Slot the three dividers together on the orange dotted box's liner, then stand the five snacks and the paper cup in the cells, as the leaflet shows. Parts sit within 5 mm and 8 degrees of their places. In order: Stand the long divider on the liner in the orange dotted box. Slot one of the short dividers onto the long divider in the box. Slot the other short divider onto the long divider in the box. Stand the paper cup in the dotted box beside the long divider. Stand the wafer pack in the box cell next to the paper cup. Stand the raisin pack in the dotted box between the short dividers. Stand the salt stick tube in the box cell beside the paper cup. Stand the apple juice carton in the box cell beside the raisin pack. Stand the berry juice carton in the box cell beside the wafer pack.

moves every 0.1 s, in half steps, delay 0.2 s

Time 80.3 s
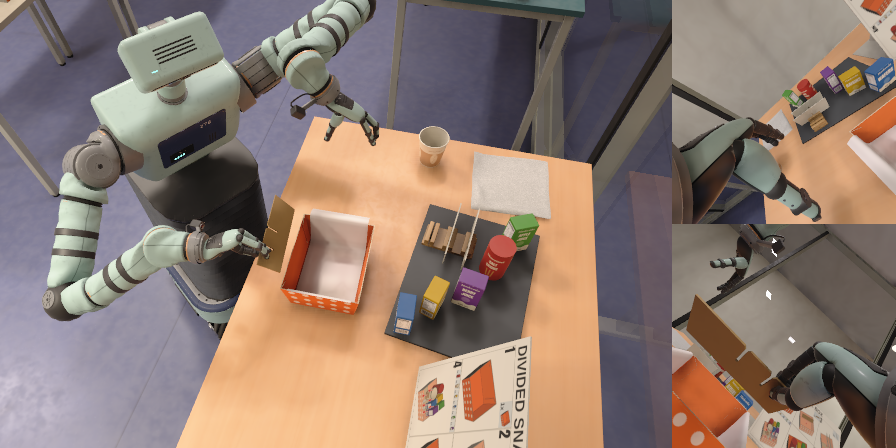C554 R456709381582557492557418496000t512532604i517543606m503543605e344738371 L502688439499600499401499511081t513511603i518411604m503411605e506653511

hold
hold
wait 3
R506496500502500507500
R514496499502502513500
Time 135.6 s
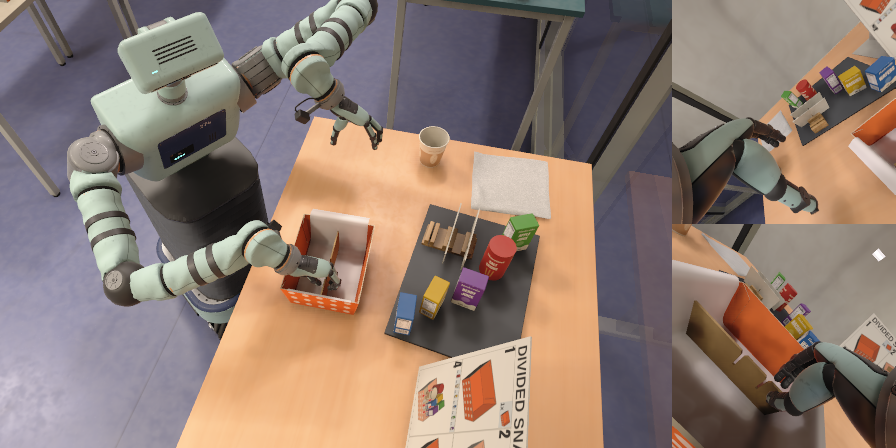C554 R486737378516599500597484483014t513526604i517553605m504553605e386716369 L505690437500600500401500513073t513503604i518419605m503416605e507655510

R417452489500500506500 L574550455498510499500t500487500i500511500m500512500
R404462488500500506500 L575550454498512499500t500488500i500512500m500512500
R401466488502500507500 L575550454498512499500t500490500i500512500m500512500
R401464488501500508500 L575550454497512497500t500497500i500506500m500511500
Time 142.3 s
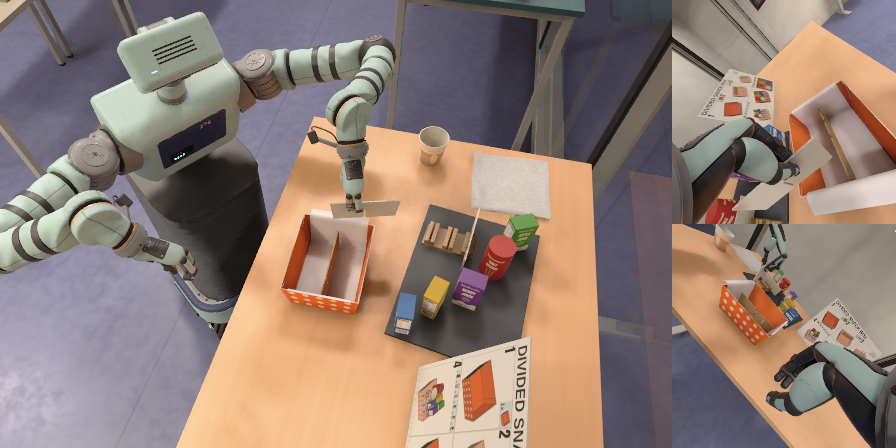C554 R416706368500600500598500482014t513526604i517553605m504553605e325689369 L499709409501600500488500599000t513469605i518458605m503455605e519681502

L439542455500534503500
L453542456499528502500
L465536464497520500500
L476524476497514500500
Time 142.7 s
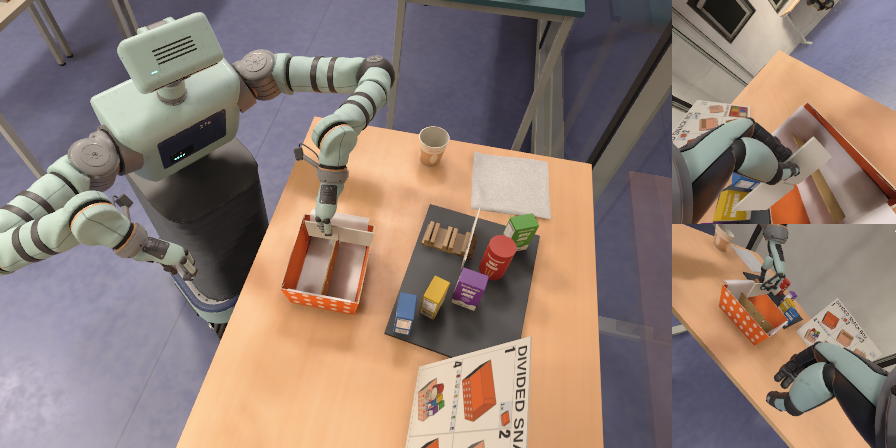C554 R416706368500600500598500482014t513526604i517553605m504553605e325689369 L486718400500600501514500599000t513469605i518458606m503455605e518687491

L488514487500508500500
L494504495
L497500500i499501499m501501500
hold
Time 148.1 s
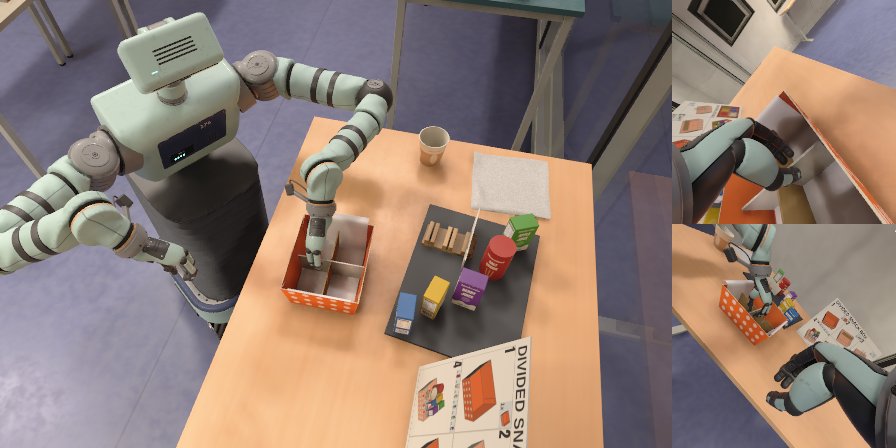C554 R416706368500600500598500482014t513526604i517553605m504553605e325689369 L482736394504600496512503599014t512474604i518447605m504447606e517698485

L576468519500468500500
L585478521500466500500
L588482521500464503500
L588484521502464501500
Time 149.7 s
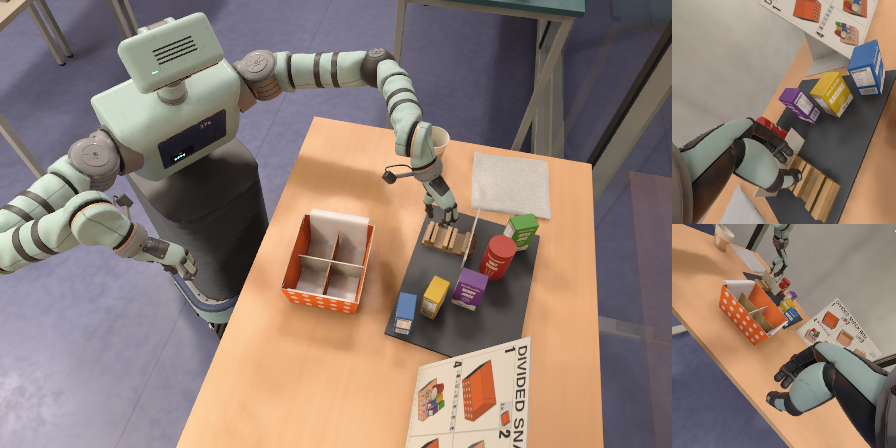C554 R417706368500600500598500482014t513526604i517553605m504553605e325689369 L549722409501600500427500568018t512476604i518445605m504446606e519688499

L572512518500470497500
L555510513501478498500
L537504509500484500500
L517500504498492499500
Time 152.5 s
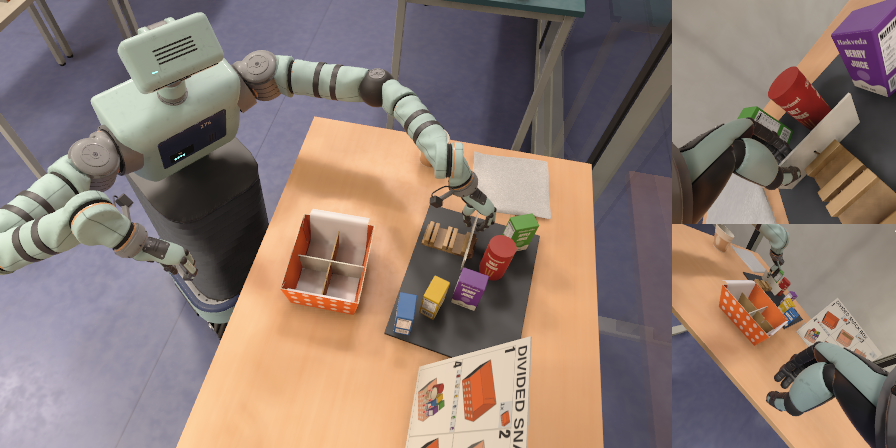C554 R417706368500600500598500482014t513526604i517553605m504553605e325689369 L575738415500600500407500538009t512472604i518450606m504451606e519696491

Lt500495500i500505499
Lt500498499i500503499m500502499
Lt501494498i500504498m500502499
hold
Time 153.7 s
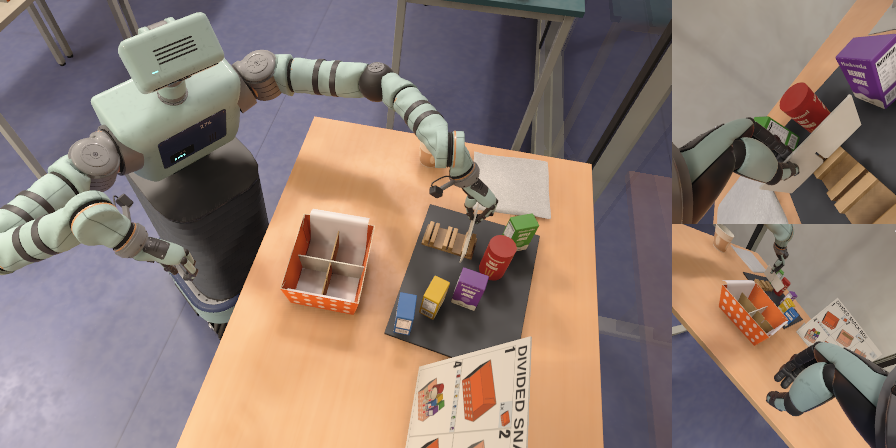C554 R417705368500600500598500482014t513526604i517553605m504553605e325689369 L573727414500600500409500541000t513468605i518456606m504456606e518691491

L420472488499536502500
L417474489499536502500
L416474490499538502500
L416474490500538503500
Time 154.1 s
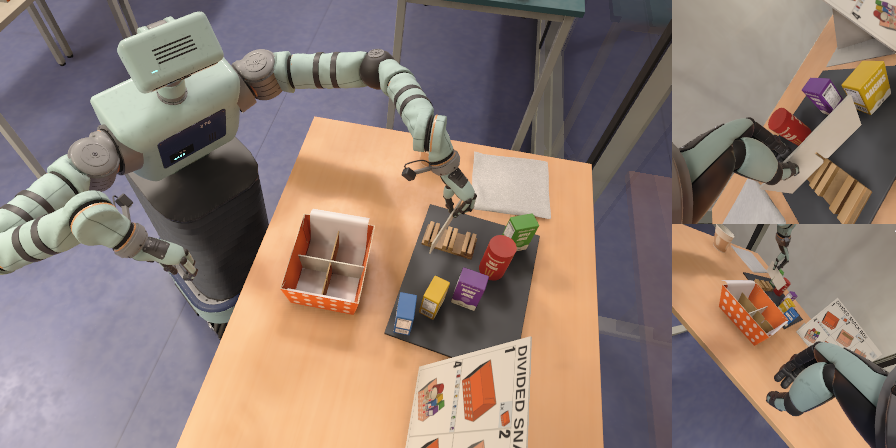C554 R417706368500600500598500482014t513526604i517553605m504553605e325689369 L557719412501600500421501561000t513468605i518456606m504456606e519687497

L416474487500538503500
L417474489502538501500
L417474489502536501500
L417476489500536503500
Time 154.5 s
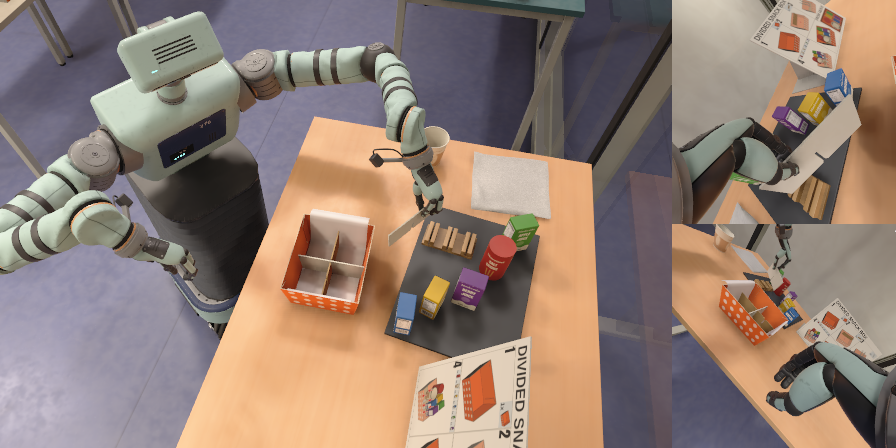C554 R417705369500600500598500482014t513526604i517553605m504553605e325689369 L539714409500600500441500581000t513468605i518456606m504456606e519685501

L418478484499538502500
L419482480499538502500
L422492474500538503500e494498468
L425502467502538501500e493508459
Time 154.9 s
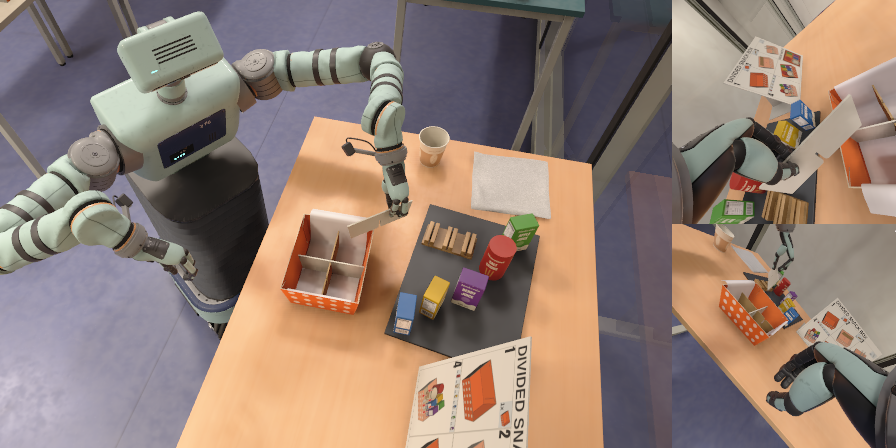C554 R416705369500600500598500482014t513526604i517553605m504553605e325689369 L522709406501600500466501594000t513468605i518456606m504456606e519684500

L431512458499536502500e491516450
L436522449499536502500e488524441
L442532442499536502500
L448544438500534500500
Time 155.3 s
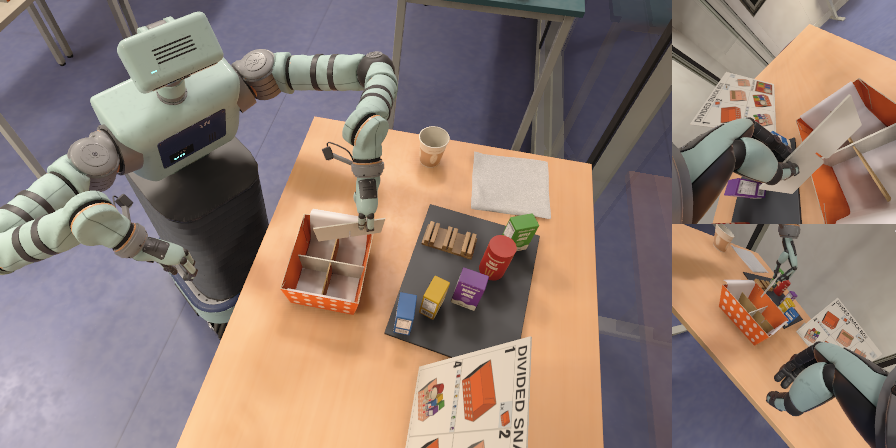C554 R417705368500600500598500482014t513526604i517553605m504553605e325689369 L506711397500600500494500600000t513468605i518456606m504456606e517685492

L459540443500528500500
L474534456497520500500
L484524473497512500500
L490514484497506500500
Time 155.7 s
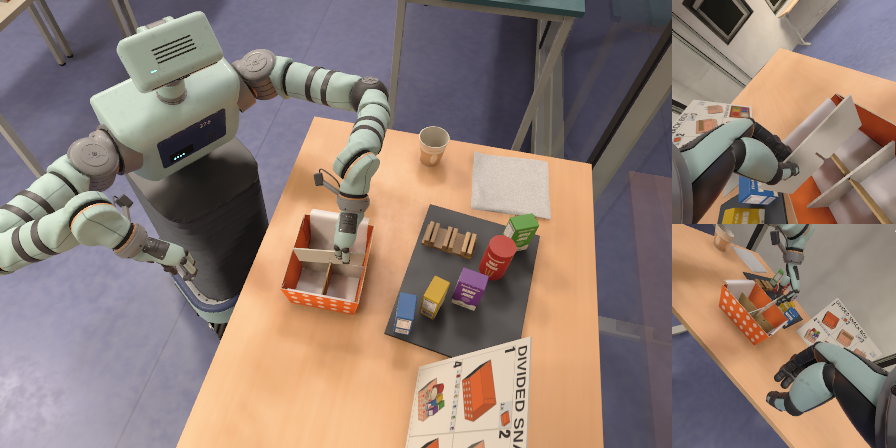C554 R416706368500600500598500482014t513526604i517553605m504553605e325689369 L496720384500600501517499599000t513468605i518456606m504456606e513692478

hold
L499500502500500500500
hold
hold
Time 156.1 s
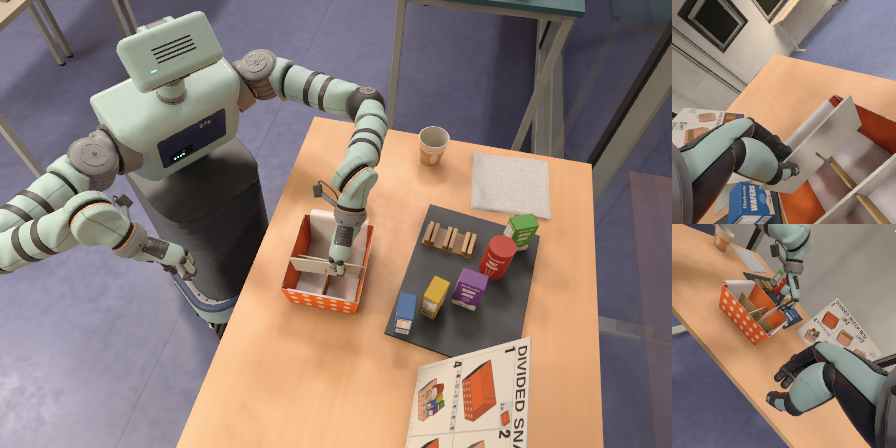C554 R416706368500600500598500482014t513526604i517553605m504553605e325688369 L494723380500600500521500598000t513468605i518456606m504456606e511695474

L500496503
hold
L502496504
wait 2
L500496503
hold
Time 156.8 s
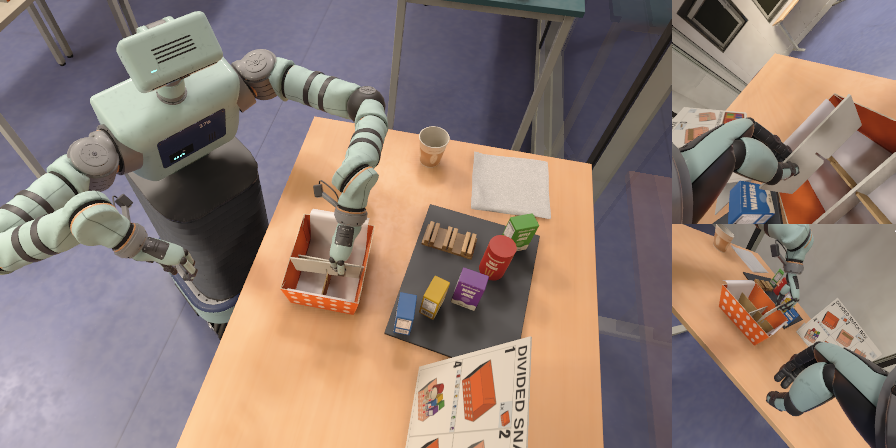C554 R416706368500600500598500482014t513526604i517553605m504553605e325689369 L495723380500600500521500598000t513468605i518456606m504456606e511695474

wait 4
L499498504496502502500
L499500504493504505500
L499502504490506505500
L500504503492506503500
L500512503495502503500
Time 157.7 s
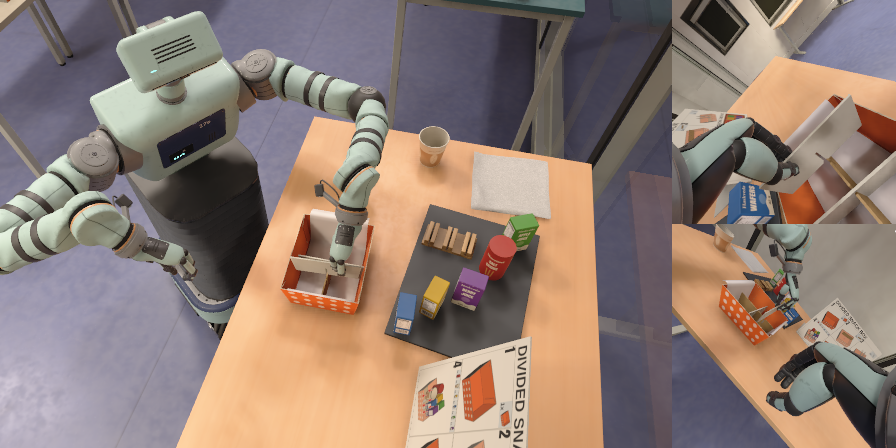C554 R416706368500600500598500482014t513526604i517553605m504553605e325689369 L494724380498600498523503597000t513468605i518456606m504456606e512696475

L497518503
L497522503
L500524503
L500530503
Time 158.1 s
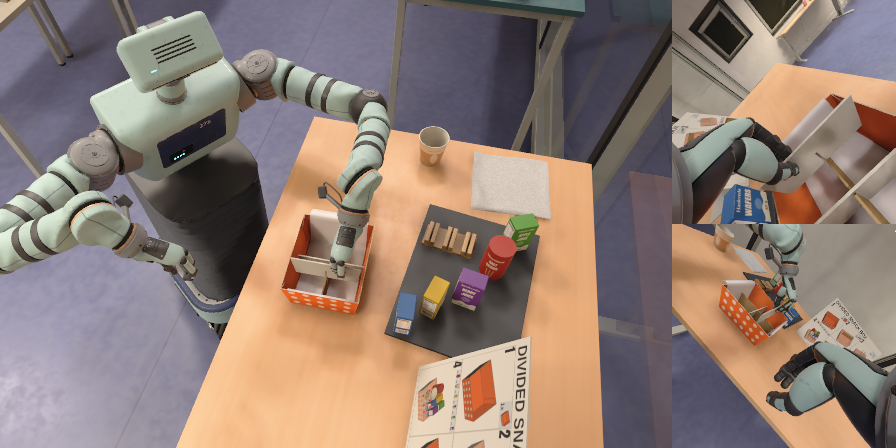C554 R416706368500600500598500482014t513526604i517553605m504553605e325689369 L494727380496600493525507597000t513468605i518456606m504456606e513700476

L500538503
L499538502
L497536503
L499526504
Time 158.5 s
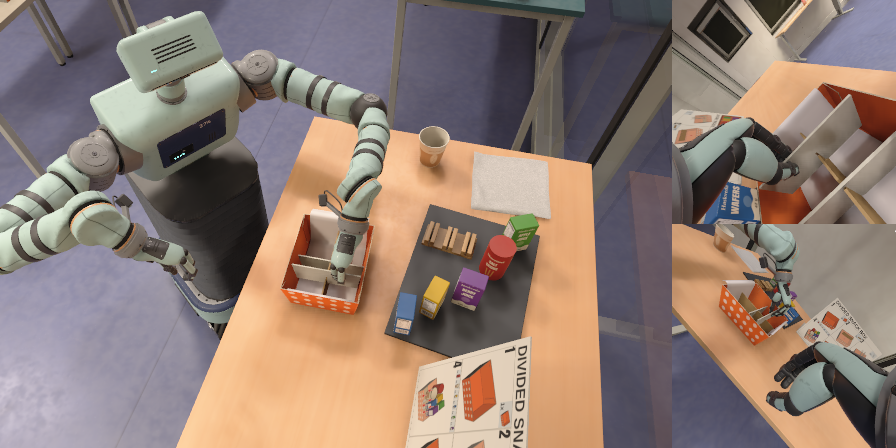C554 R416706368500600500598500482014t513526604i517553605m504553605e325689369 L494734380496600493525507597000t513468605i518456606m504456606e513704477

L500514503t500495499
Lt500498500i500501500m500501500
Lt500501500i500499500m500499500
Lt500501500i500499500m500498500
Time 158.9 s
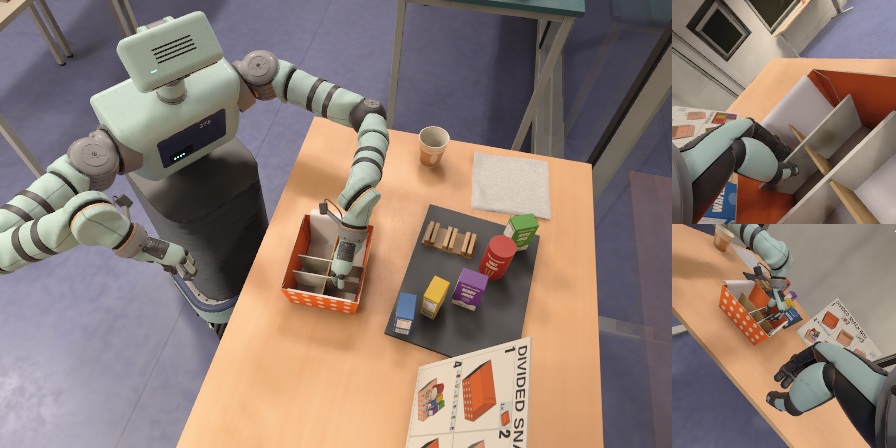C554 R416706368500600500598500482014t513526604i517553605m504553605e325689369 L494741380496600493525507597000t513468605i518456606m504456606e513708477

Lt500502500i500497500m500498500
Lt500502500i501493501m500497500
Lt500502499i500495500
Li500495500
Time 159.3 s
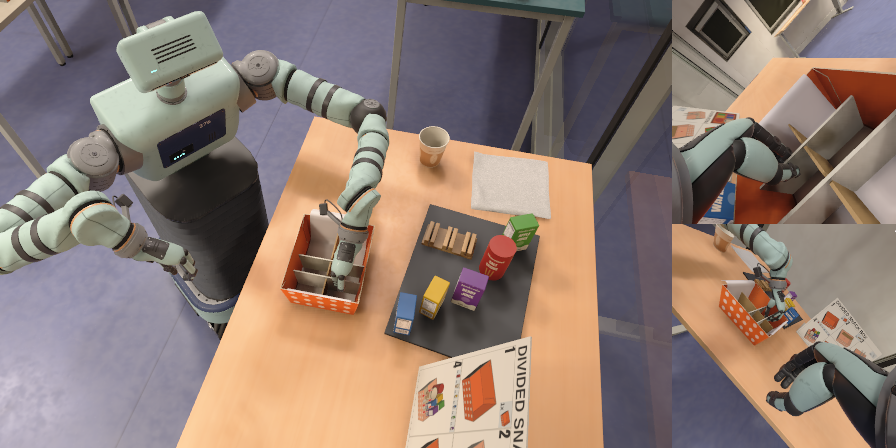C554 R416706368500600500598500482014t513526604i517553605m504553605e325689369 L494741380496600493525507597002t513471605i518457606m504454606e513708477

Lt500499499i500493500m500498499
Lt500498500i500494500
Lt500499500i500496499
Lt500503500i500492500m500496500
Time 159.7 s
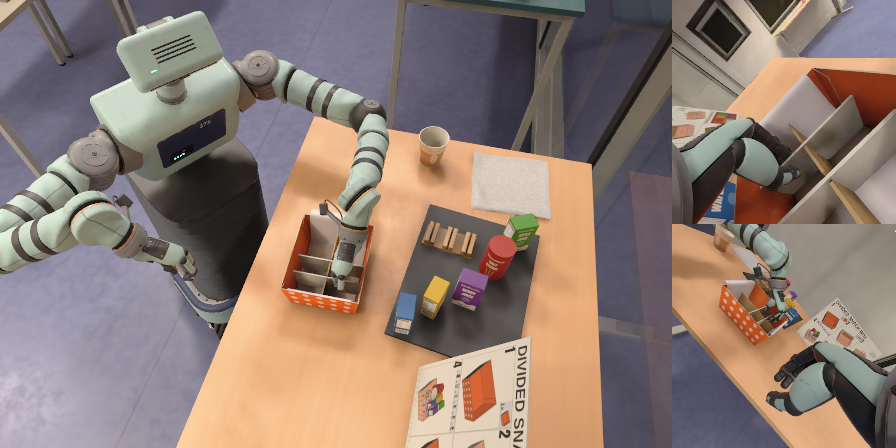C554 R416706368500600500598500482014t513526604i517553605m504553605e325689369 L494741380496600493525507597006t512472604i518455606m504452606e513708477

hold
Li500497499
hold
Li500501499
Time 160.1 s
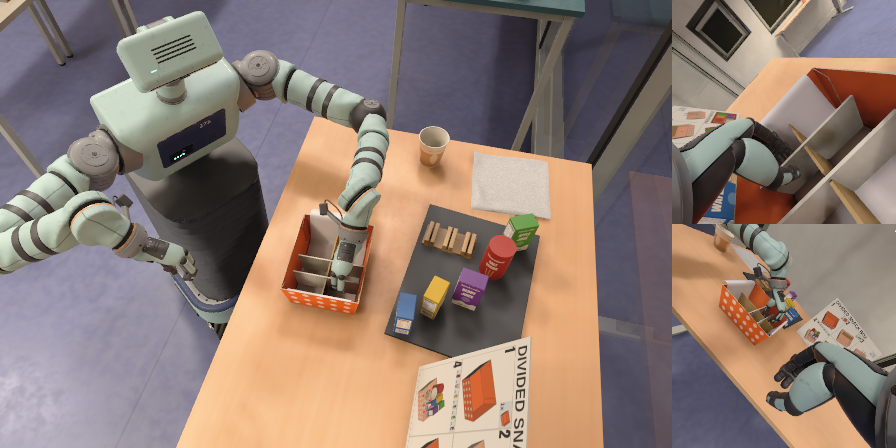C554 R416706368500600500598500482014t513526604i517553605m504553605e325689369 L494741380496600493525507597012t512473604i518447607m504449605e513708477

hold
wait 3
L499478504
L500458506
L508438515500498500500
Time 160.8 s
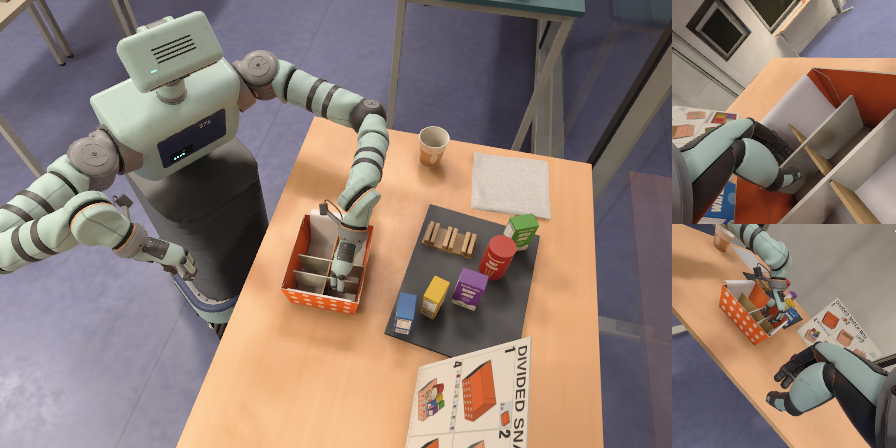C554 R416706368500600500598500482014t513526604i517553605m504553605e325689369 L494740380496600493525507597014t513474604i518448605m504448605e513708477

L516428530500494500500t500503500i500497500m500497500
L532438555500490500500t500509500i500491500m500491500
L546458575503484500500t500514500i500486500m500487500
L553470586503482500500t500517500i500483500m500486500
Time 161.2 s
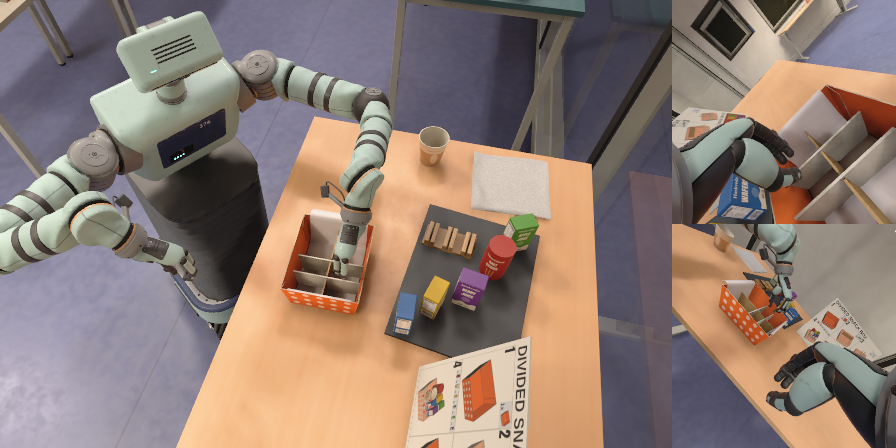C554 R416706368500600500598500482014t513526604i517553605m504553605e325689369 L497727385496600493522508597017t512475604i518446605m504446605e515701480

L554474587503482500500t500518500i500482500m500484500
L554478587503482500500t500518500i500482500m500481500
L553480589503482500500t501516500i500485500m500480500
L554484590504480501500t500513499
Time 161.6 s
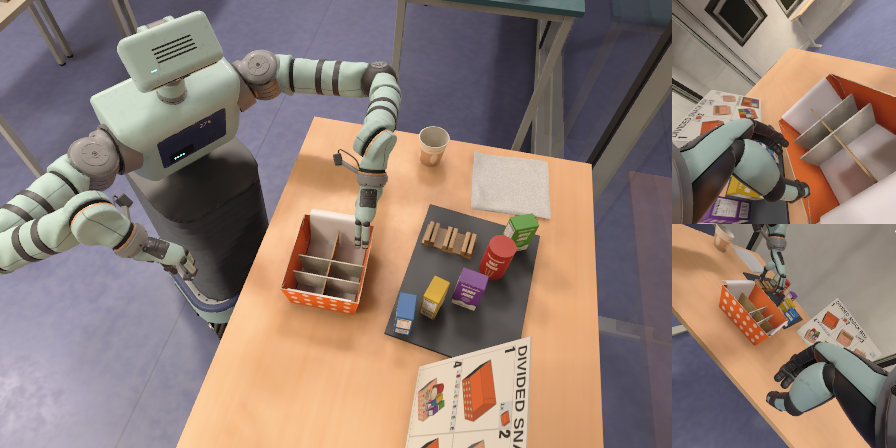C554 R417705369500600500598500482014t513526604i517553605m504553605e325689369 L509721403498600494508506599056t512495605i518425606m503428606e520696497

L556488588504480501500i500495499
L556492588503482500500
L556496588503482500500i500497499
L554498590504480501500
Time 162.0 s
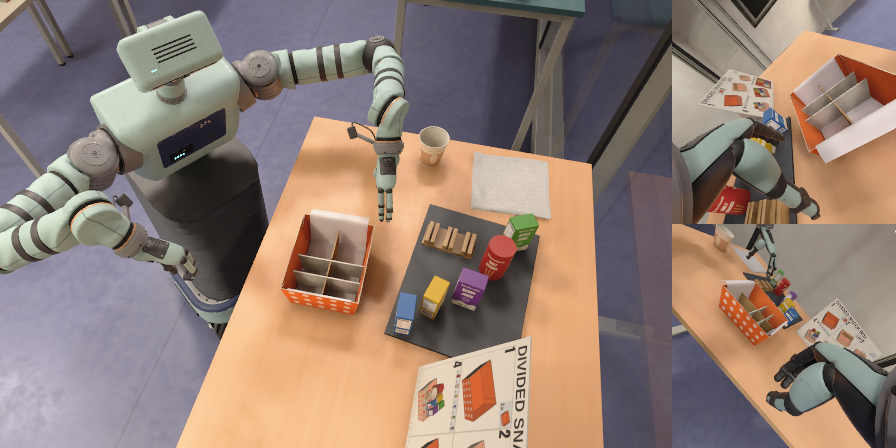C554 R417705369500600500598500482014t513526604i517553605m504553605e325689369 L520718422499600495494505600081t513510603i518413605m503411606e521692517

L554500590503480500500
L554502587503482500500
L554500587503482500500
L554500587503480500500
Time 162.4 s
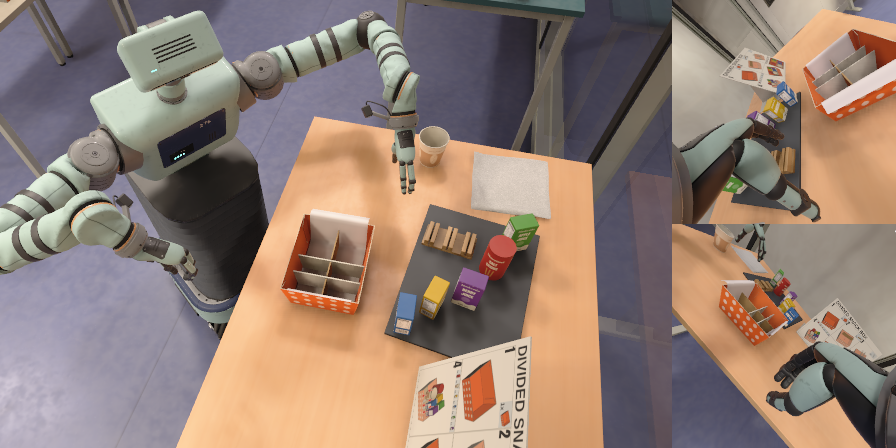C554 R417705369500600500598500482014t513526604i517553605m504553605e325689369 L533719441499600496479504598081t512510603i518411604m503411605e516686536

L553502589503480500500
L553502589503482500500
L554502587503482500500
L551500582503482500500e475486526
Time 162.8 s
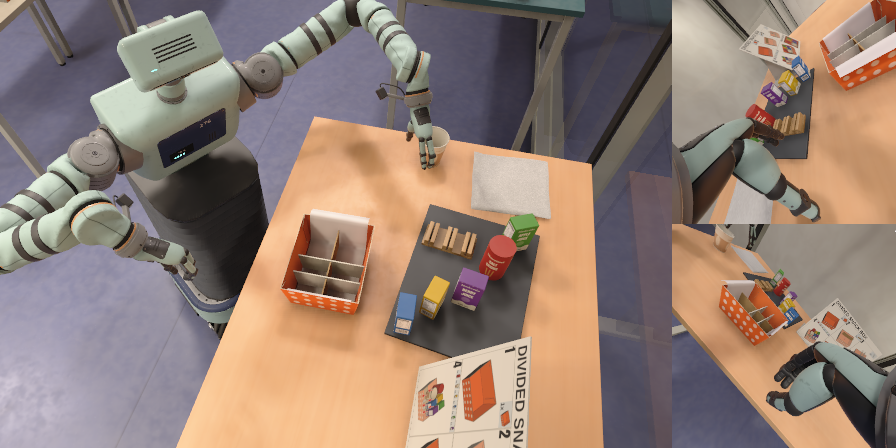C554 R417705369500600500598500482014t513526604i517553605m504553605e325689369 L545720461500600497465502594081t512510603i518411604m503411605e508678549

L545500576503482500500
L534500559503486500500
L524500539503492500500
L511498520
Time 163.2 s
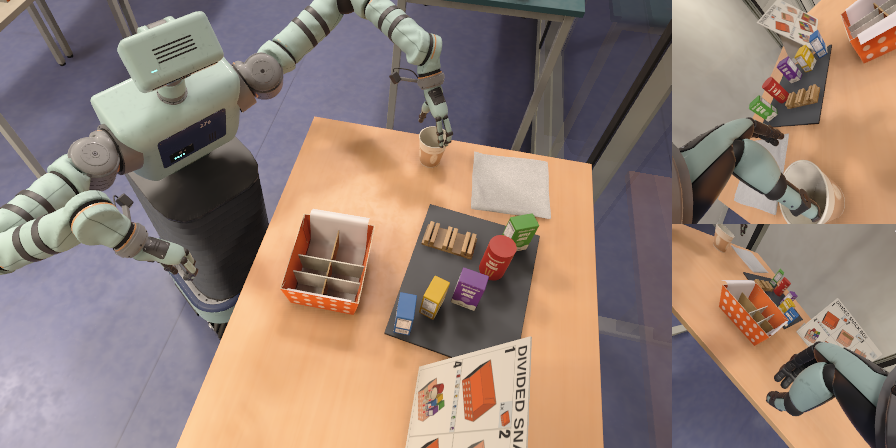C554 R417705369500600500598500482014t513526604i517553605m504553605e325689369 L556721478499600498453501588081t512510603i518411604m503411605e500674556

hold
hold
hold
hold
hold
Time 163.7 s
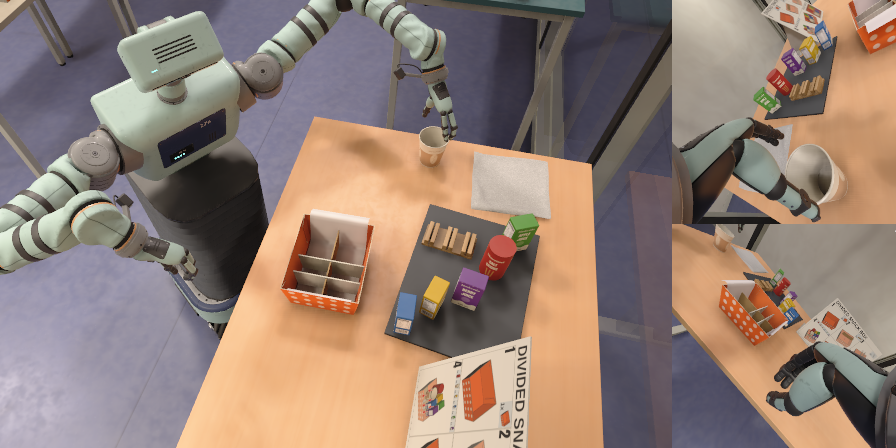C554 R417705369500600500598500482014t513526604i517553605m504553605e325689369 L558721482500600499451500587081t512510603i518411604m503411605e499673557

hold
L496498499
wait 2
L497496500
hold
L497498500
L497508503500498500500
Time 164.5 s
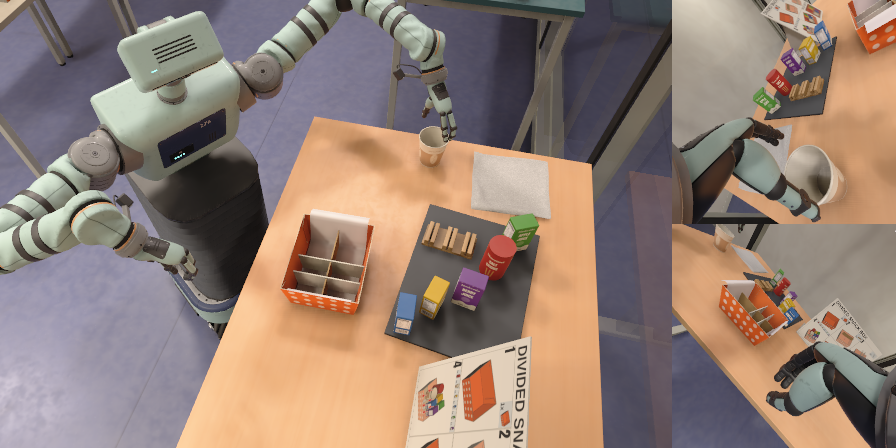C554 R417705369500600500598500482014t513526604i517553605m504553605e325689369 L558721481500600500451500587081t512510603i518411604m503411605e499673557

L497520503501498498500
L499530502
L499534502
L497530500
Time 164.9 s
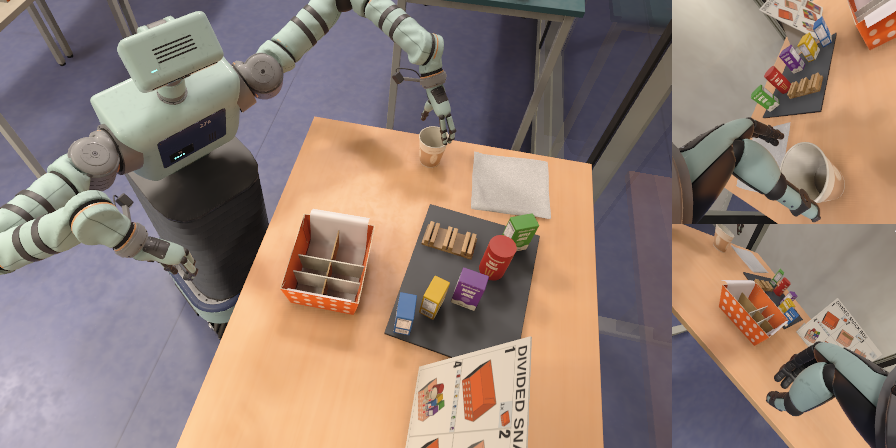C554 R417705369500600500598500482014t513526604i517553605m504553605e325689369 L558724481500600500450500587081t512510603i518411604m503411605e499673557

L497522500
L499510502
hold
hold
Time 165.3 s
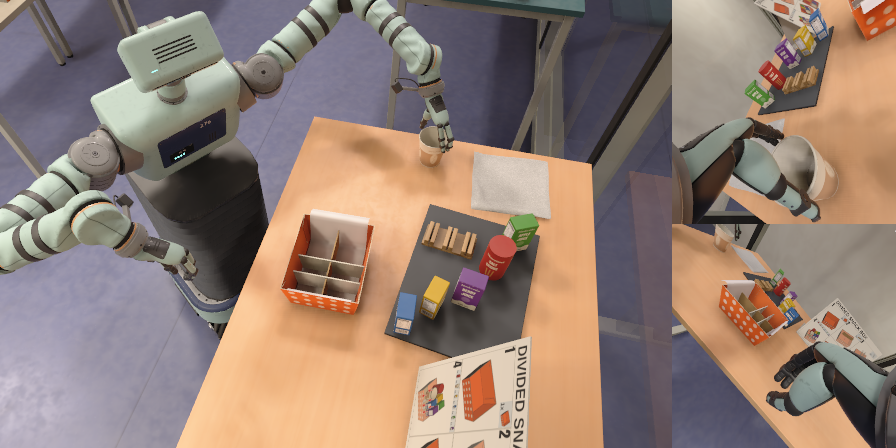C554 R417705369500600500598500482014t513526604i517553605m504553605e325689369 L558731481500600500450500587081t512510603i518411604m503411605e500673557

Lt500493501i500503501m500502500
Lt500490501i500505501m500505500
hold
Lt500499501m500504500
Li500501501m500505500
hold
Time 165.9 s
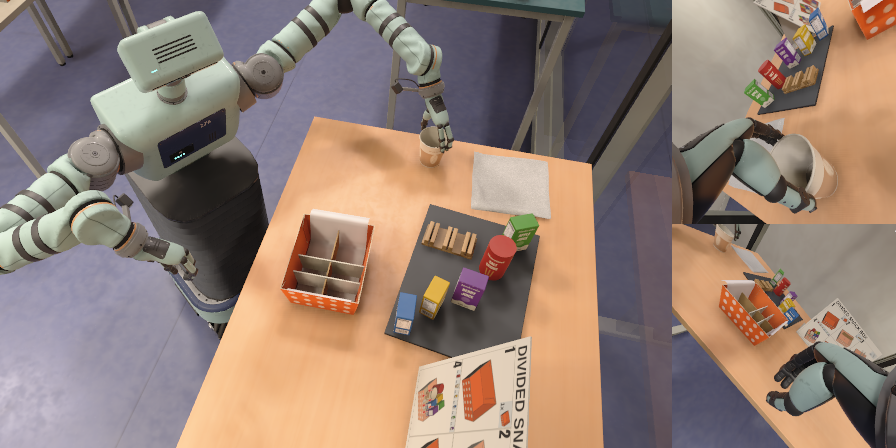C554 R417705369500600500598500482014t513526604i517553605m504553605e325689369 L558731481500600500450500587077t512504604i518414605m503415605e500673557

Lt501500500m500505500
Lt500496501i500504501m500499500
Lt500495501
hold
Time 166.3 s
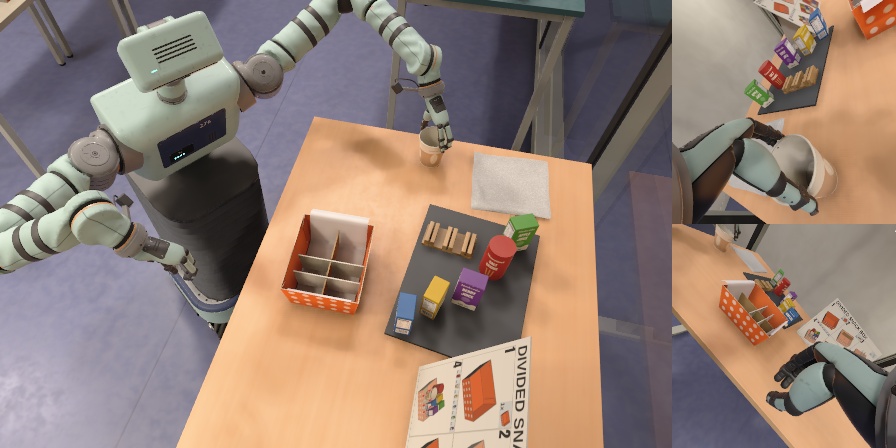C554 R417705369500600500598500482014t513526604i517553605m504553605e325689369 L558731481500600500450500587078t513506604i518414605m503418605e500673557

Lm500501500
hold
hold
L497478500
L493456496
